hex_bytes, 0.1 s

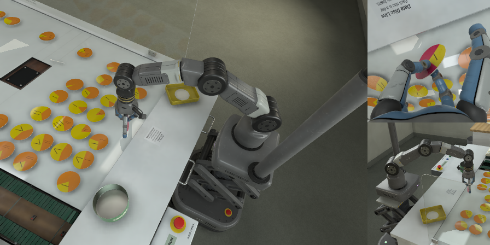R -111 726 502, -3 100 -2, -100 -3 -5, 0, tips 0 -5 122, 80 0 119, 0 6 121, -83 0 119. Camera 803, 14 81 57, 99 -17 0

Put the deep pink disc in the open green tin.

85A8307D27B68C289EFFF8008008007EA80080F8008008007F88007F2
